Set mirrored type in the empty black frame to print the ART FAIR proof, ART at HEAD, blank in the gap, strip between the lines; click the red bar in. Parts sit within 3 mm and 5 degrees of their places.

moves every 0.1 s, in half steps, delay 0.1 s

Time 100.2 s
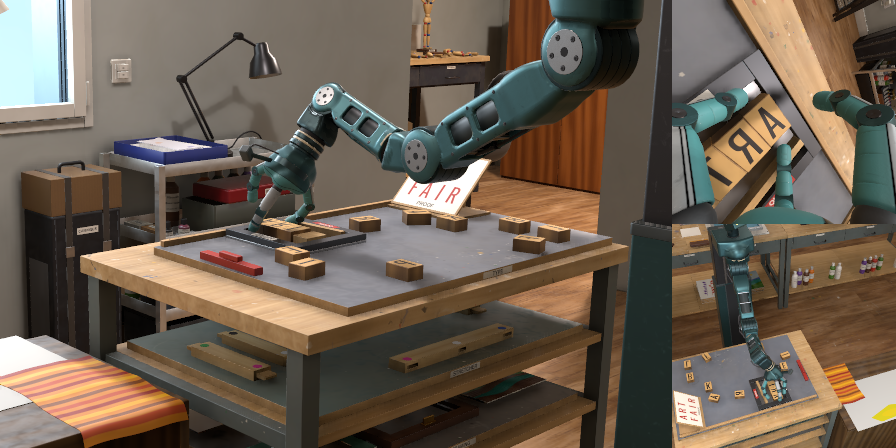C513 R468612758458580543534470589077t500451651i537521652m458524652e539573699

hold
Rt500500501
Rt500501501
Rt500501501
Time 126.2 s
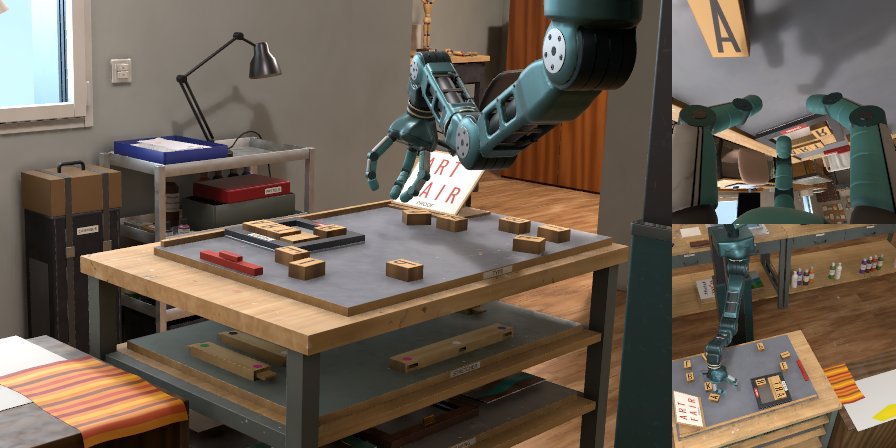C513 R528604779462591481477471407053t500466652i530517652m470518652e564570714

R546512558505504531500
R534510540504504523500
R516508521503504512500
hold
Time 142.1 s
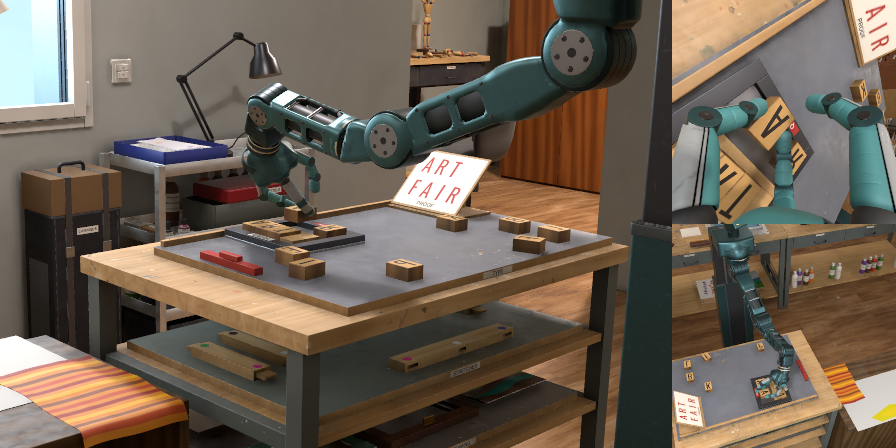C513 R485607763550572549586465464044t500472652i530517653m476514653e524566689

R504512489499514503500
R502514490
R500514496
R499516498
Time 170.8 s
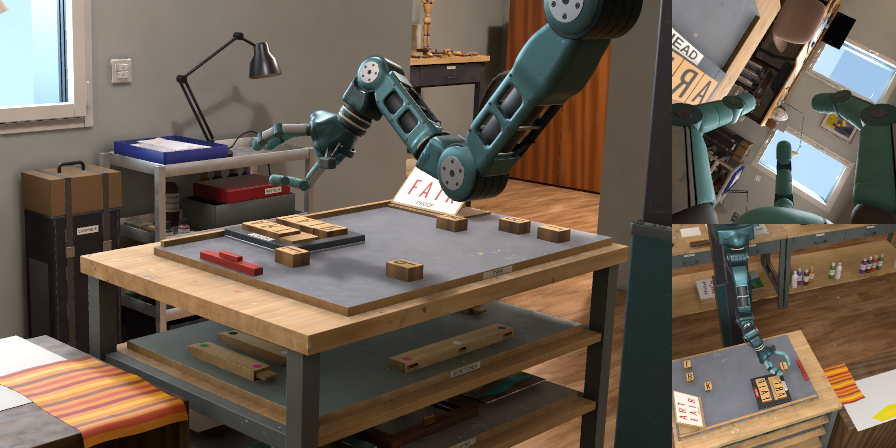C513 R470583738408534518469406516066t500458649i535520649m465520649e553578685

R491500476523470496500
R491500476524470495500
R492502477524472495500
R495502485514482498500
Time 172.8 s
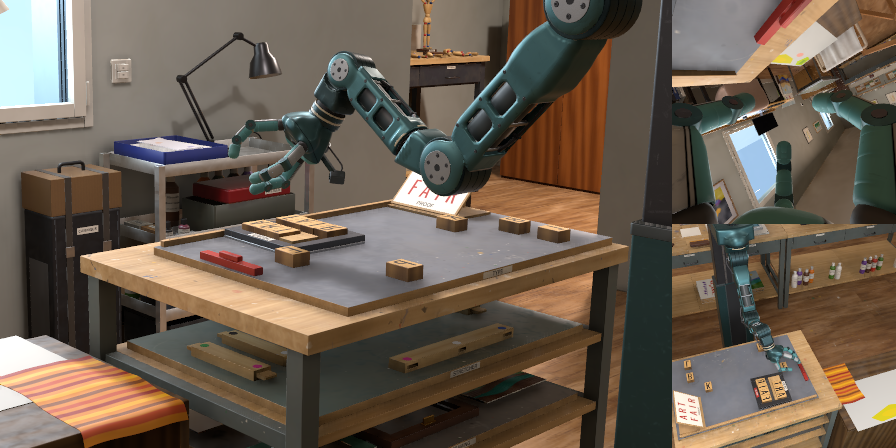C513 R463587718421553469478429434066t500458649i536521649m464521649e546575683

R490514474523470492500
R490514474523470492500
R488516475524470491500
R488520475524470491500
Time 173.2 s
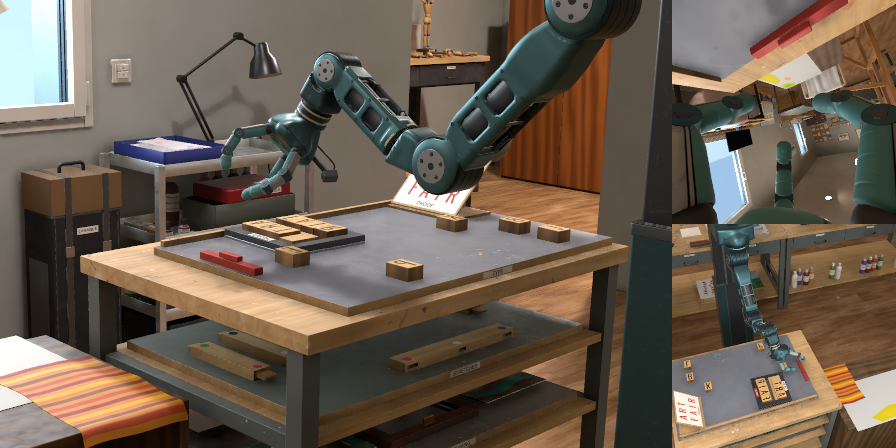C513 R461591711434565462492444418066t500458649i536521649m464521649e542574680

R490522474523470492500
R489524472522470490500
R490528474524470489500
R488532473524470489500
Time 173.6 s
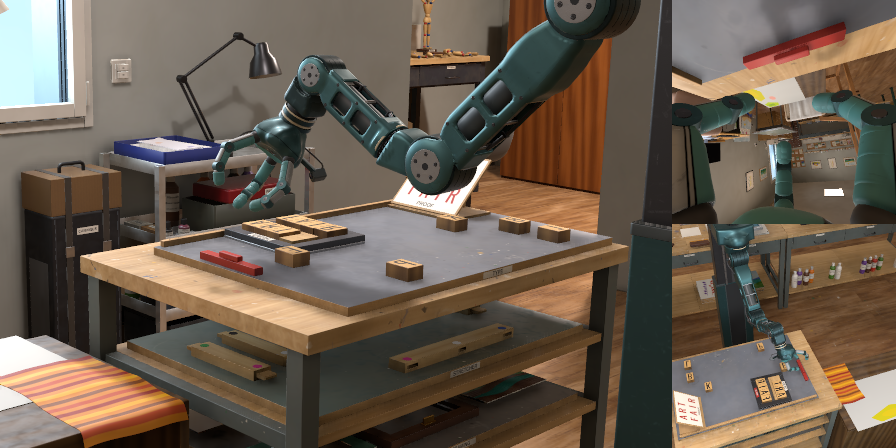C513 R459595706445574461506456410066t500458649i536521649m464521649e539574678

R489538472524472489500
R490544474522472490500
R493540479518478492500
R494530487511486495500
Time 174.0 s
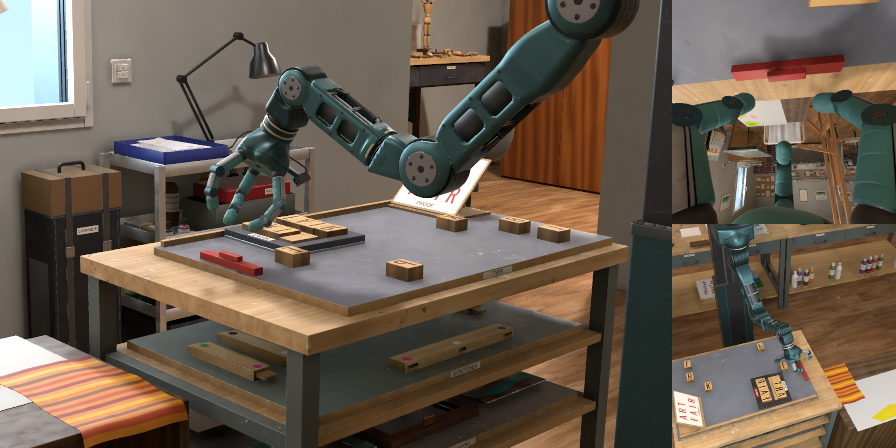C513 R457603701459584464522471407066t500458649i536521649m464521649e537574673

R498516495505494498500
R499506498502498499500
hold
R500500500
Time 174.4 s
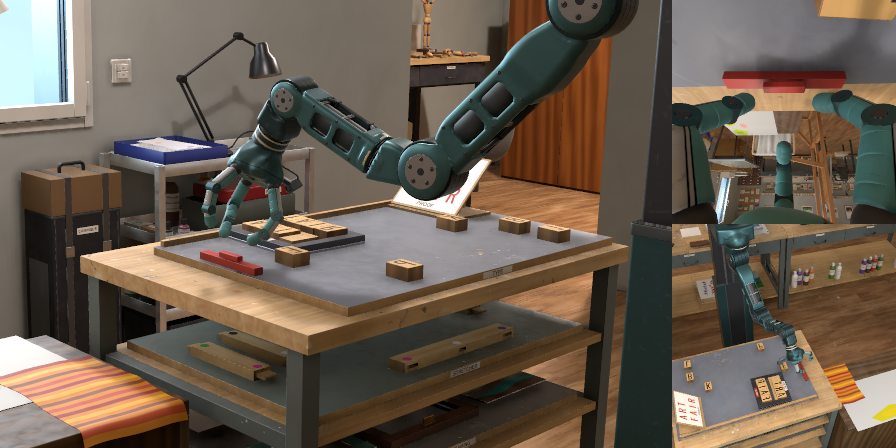C513 R457607699464587466528475407066t500458649i536521649m464521649e536575671

R499502498
R491510491
R484520485498498501500
R484524485
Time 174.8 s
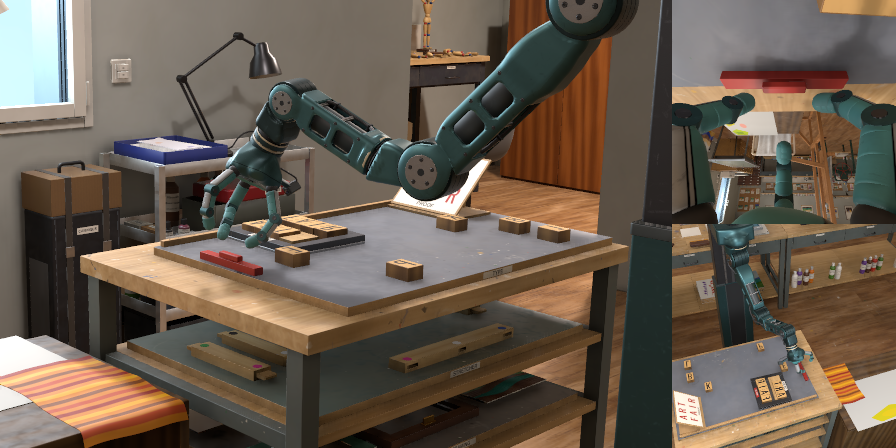C513 R456609698464587466528475407066t500458649i536521649m464521649e536575671

R488524488
R495522494
R499520498
hold
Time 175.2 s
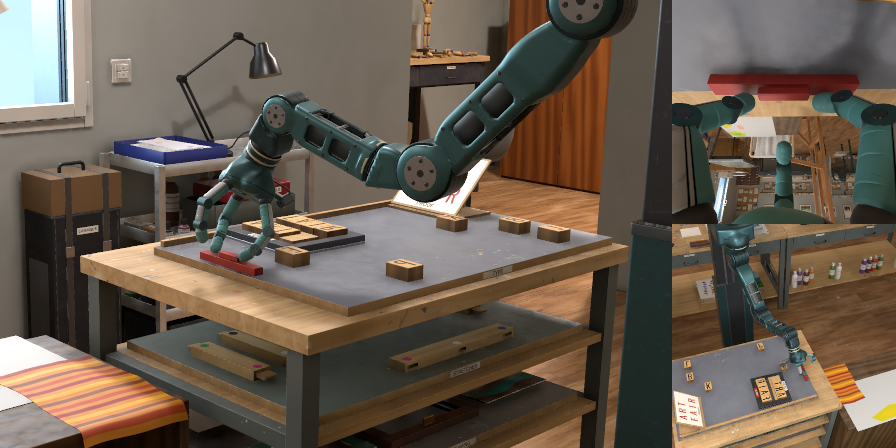C513 R454614696464586465529475408066t500458649i536521649m464521649e536575670

hold
hold
R500510500t500501497i498499496m502499496
R502512499t500506492i493496489m507496489
R502510499t500511489i490494489m510494489
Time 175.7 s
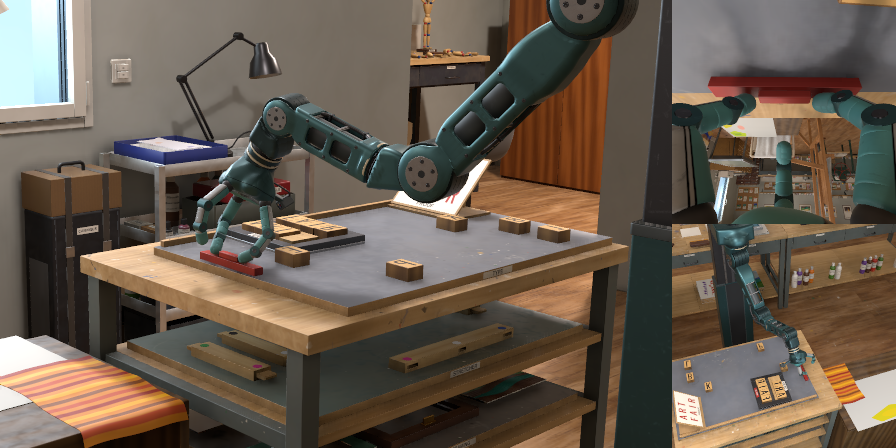C513 R453614696464586465529475408064t500460648i535520648m465520648e536575670

Rt500511491i501501501m509495492
Rt500506500i499499502m499500503
Rt500499505i495497500m500500503
Ri491495497
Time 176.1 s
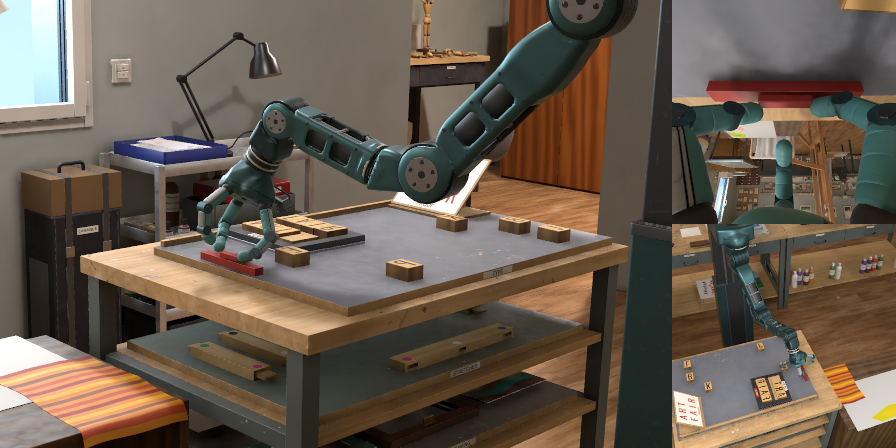C513 R454615696464586465529475408050t500469639i533519643m474515638e536575669

Rt500501500i490495494m504498497
R499504498t500504497m505497496
R497492499t500506496i491495494m505497496
R502474505t500508493i488493491m505497494
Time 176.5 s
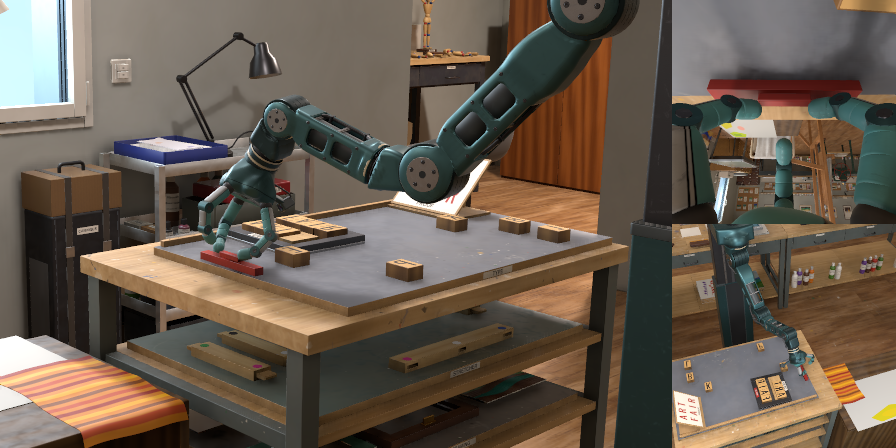C513 R454615696464587465529475408048t500466642i531518642m476514638e536575669

R522458534
R544452568
R556460589500502500500i489493494
R559474596
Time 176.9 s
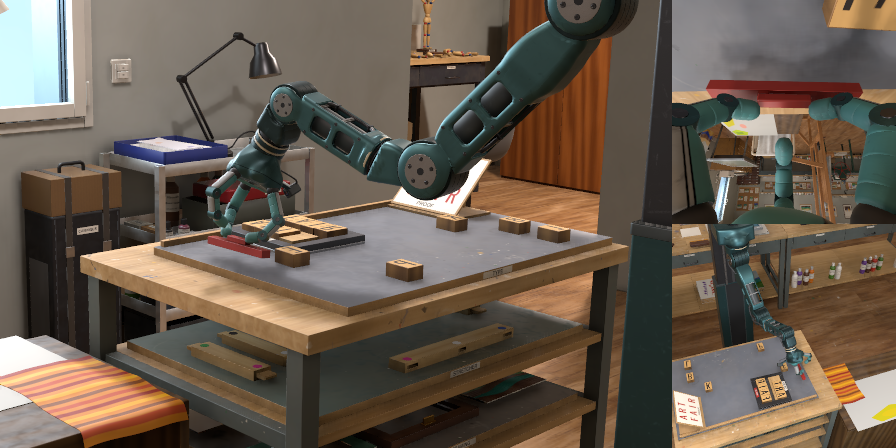C513 R458608703464587465529475408046t500465640i531518639m481511633e537574673

R561486595t500510495i490493495
R561490595
R561494595i490493495
R561498595500502500500i490492495
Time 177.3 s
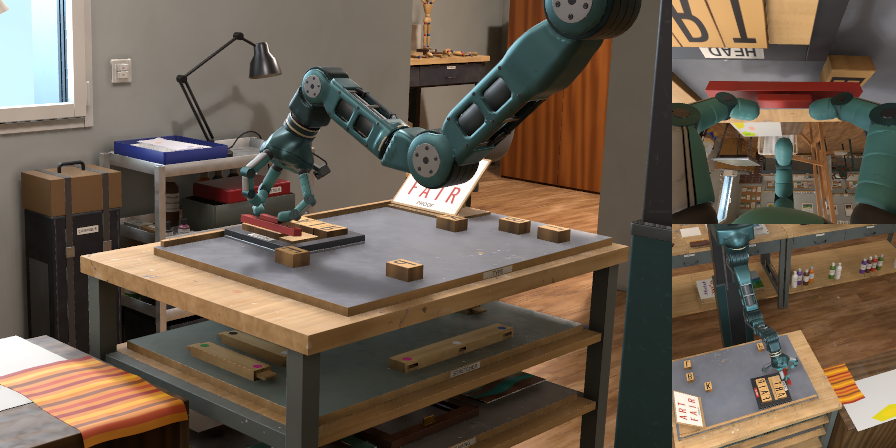C513 R470604722464586465528475407046t500465639i531518639m481511633e542572684

R561502595i490492495
R561506595502502499500i490492495
R561510595502502499500i490492495
R557514591i490492495
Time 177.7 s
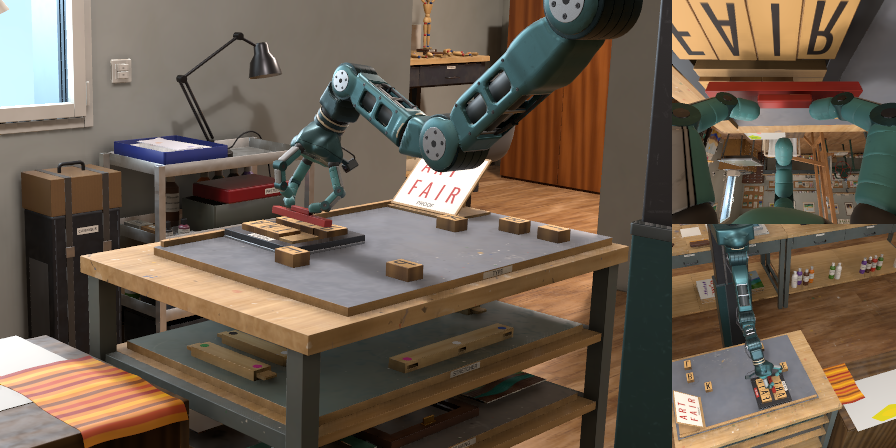C513 R483605742463586465527474407046t500465639i531518639m481511633e547567695

R546516571i490492495
R530514546t500510495i490492495
R514508522i490492495
Ri490492495
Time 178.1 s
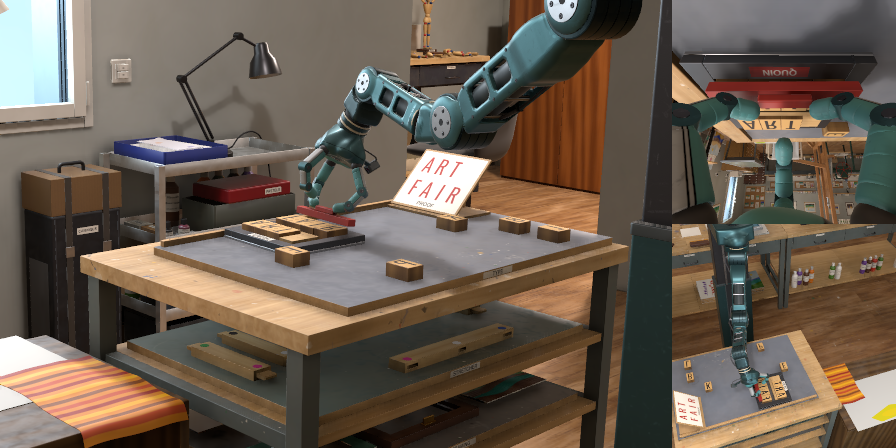C513 R492608757463586465527474407046t500465639i532518639m481511633e551560704

Ri490491495
Ri490491495
Ri490491495
R498500501502500495500i489491495
